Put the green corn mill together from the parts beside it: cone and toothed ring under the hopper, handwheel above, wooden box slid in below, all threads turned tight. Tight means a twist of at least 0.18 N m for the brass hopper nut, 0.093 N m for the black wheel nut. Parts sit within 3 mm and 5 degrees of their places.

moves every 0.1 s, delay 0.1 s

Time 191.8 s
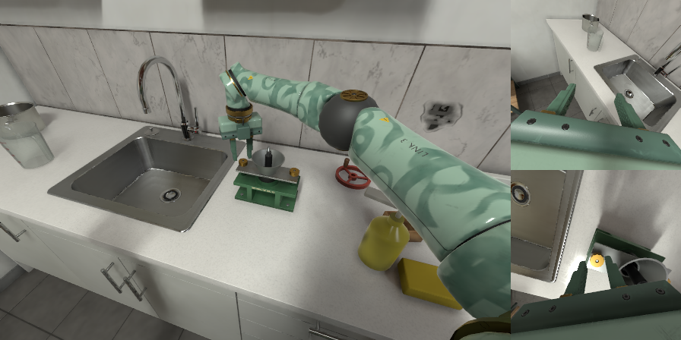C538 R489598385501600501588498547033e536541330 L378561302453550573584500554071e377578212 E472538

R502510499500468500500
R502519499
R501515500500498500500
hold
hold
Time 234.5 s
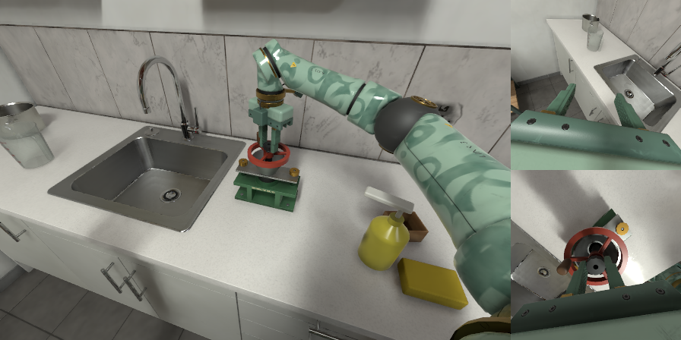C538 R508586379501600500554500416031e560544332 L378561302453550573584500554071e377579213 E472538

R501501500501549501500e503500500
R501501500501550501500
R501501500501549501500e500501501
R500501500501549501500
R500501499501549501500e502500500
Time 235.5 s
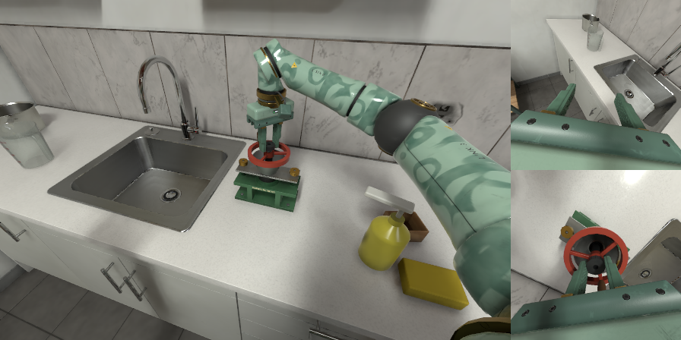C538 R508586379501600501412501453031e561545332 L378561302453550573584500554071e377578213 E472538

hold
R500499500500500500500
hold
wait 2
R500500500500500500510
R500500499500500500508
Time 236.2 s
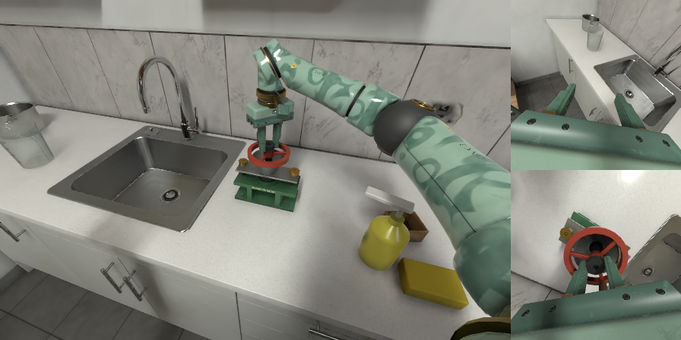C538 R508586379501600501411501454031e560545332 L378561302453550573584500554071e377578213 E472538

R500499499500498500500
R501500500500480500500
R501500500500459500500
R500500499500449500500
R500500499500446499500
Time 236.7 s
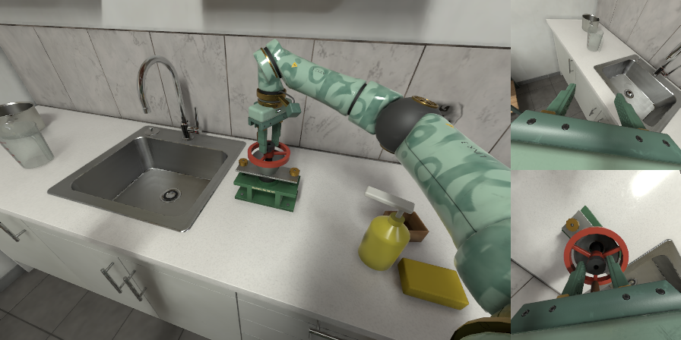C538 R508586379500600501445501416039e561543332 L378561302453550573584500554071e377578213 E472538

R500499499500446499500
R500499499500447500500
R500499499500446500500
R500499500500446499500
R500499500500446499500
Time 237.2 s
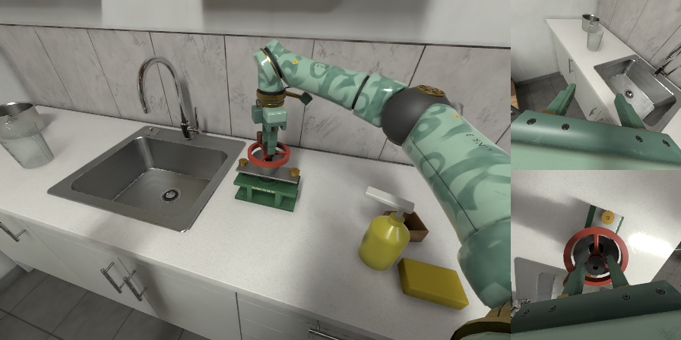C538 R508586379501600501544500410039e562539331 L378561302453550573584500554071e377578213 E472538

R500500499500447500500
R500499499500446500500
R501499500500446499500
R500499500500446499500
R500500499500446500500
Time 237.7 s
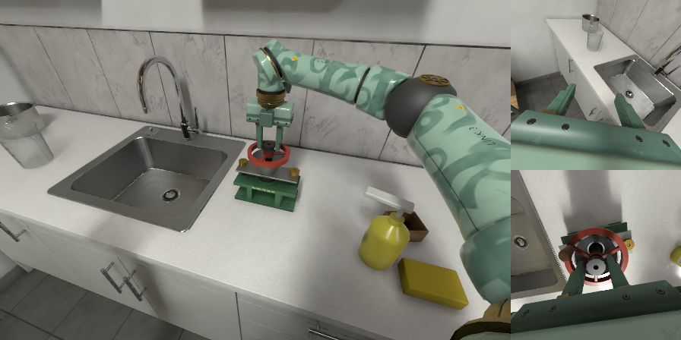C538 R508586379501600500600499492039e562535331 L378561302453550573584500554071e377578213 E472538

R500499500500447500500
R501499499500446499500
R500499499500446500500
R500499500500446500500
R500499500500446499500
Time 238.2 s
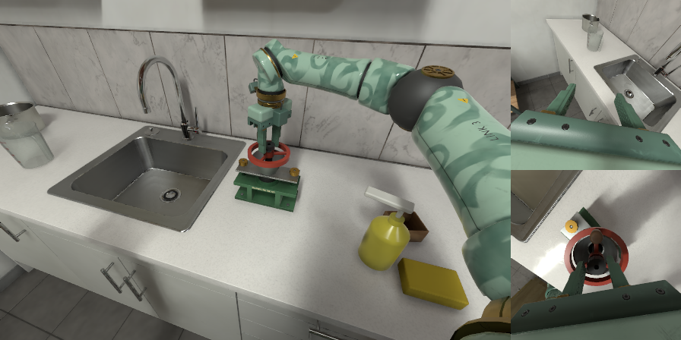C538 R508586379500600501558499581039e562532331 L378561302453550573584500554071e377578213 E472538

R500499499500447499500
R500500499500446500500
R501500500500446500500
R501499500500446499500
R500499500500446499500
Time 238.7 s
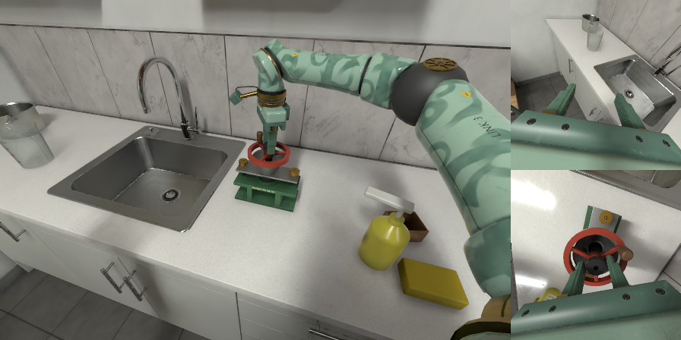C538 R508586379501600501461499592039e562529330 L378561302453550573584500554071e377578213 E472538

R499499499499446500500
R500499499500446500500
R501499500500446499500
R501500500500448499500
R500500499500465500500
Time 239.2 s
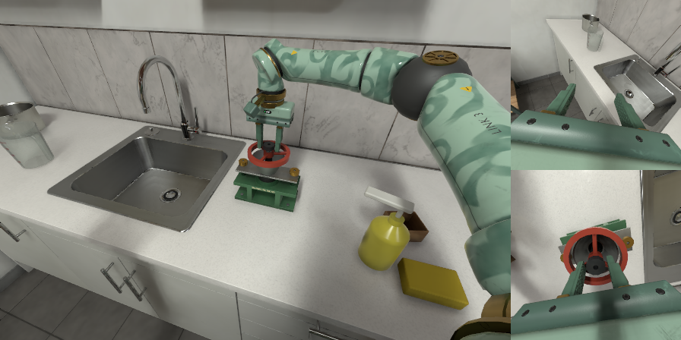C538 R508586379501600501403500523039e561528330 L378561302453550573584500554071e377578213 E472538

R500499499500487500500
hold
hold
R500500500500500500483
hold
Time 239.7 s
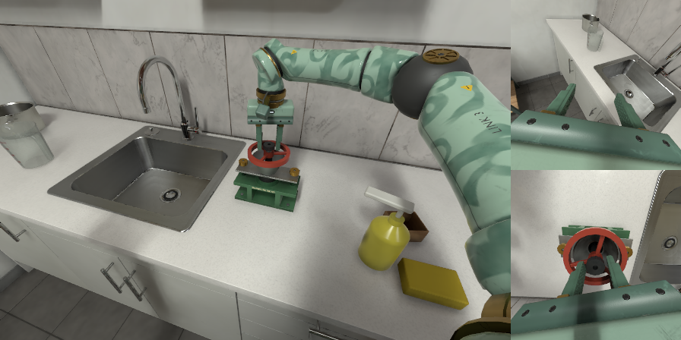C538 R508586379500600501400500502037e561527330 L378561302453550573584500554071e377578213 E472538

hold
hold
R500500500500502500500
R500500500500518500490
R500500500500539500500
R500500500500550501500
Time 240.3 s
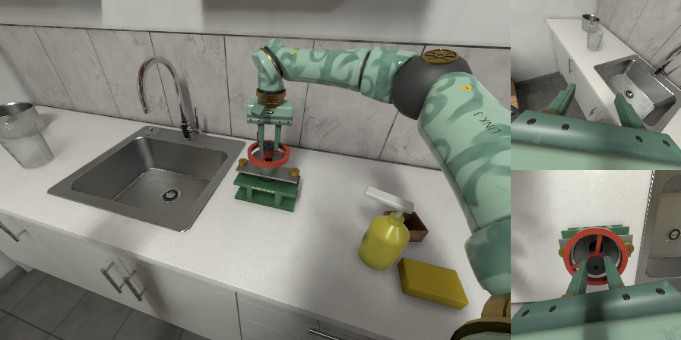C538 R508586379501600500405501531030e561527330 L378561302453550573584500554071e377578213 E472538

R500500500500553501500
R500500500500552501500
R500500500501552501500e502509502
R500500500501553500500
R500500500501553501500
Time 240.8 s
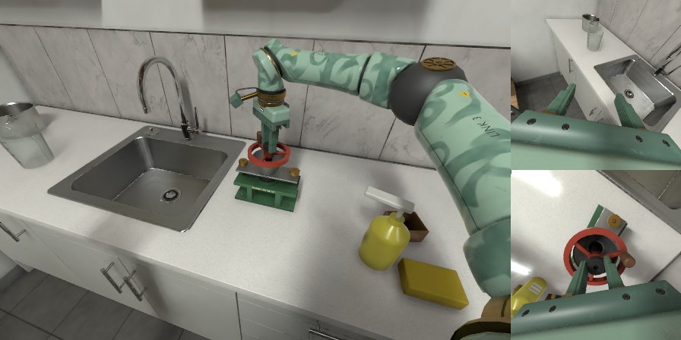C538 R508586379501600500476500597030e561531330 L378561302453550573584500554071e377578213 E472538

R500500500501553501500
R500500499501553500500
R500500499501553500500
R500500499501552501500
R500500499500552501500
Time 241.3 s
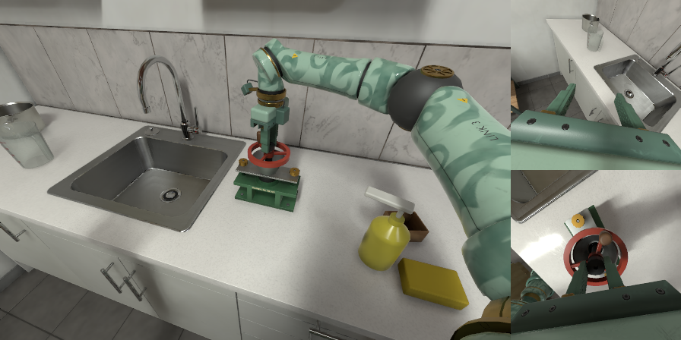C538 R508586379500600501570499572030e562533331 L378561302453550573584500554071e377578213 E472538

R500500499500553500500
R500500499500553500500
R500500499500553501500
R500500499500553501500
R500500499500552501500
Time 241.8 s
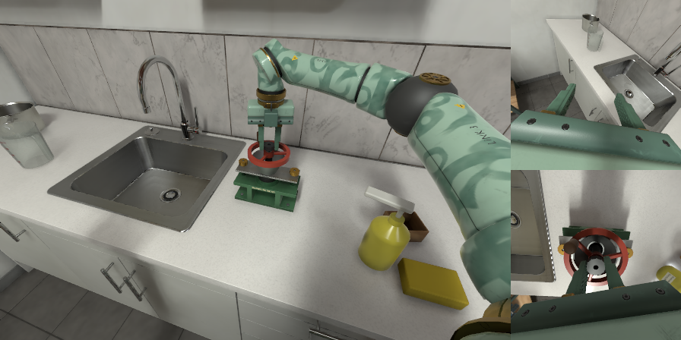C538 R508586379501600501599499489030e562535331 L378561302453550573584500554071e377578212 E472538

R500500499500553501500
R500500499500553501500
R500500499501553501500
R500500499501552501500
R500500499500553501500
